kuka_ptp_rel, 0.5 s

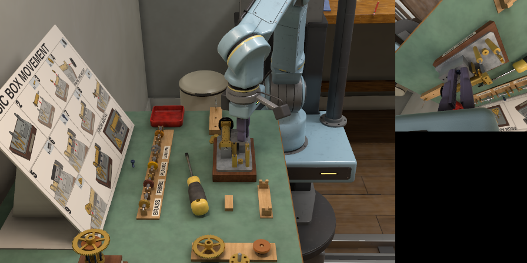R joints 0 18 -23 87 -20 90 63, 520 -139 66, 0 0 -100, 92 -40 0, 8. Torso joints 267. Base. Camera 1441 -172 641, -85 -6 -52, -5 100 -4

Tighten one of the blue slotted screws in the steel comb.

PTP_REL {A1 -6.35, A2 1.10, A3 -9.45, A4 0.12, A5 2.93, A6 0.85, A7 43.79}
GRIP(0.0)
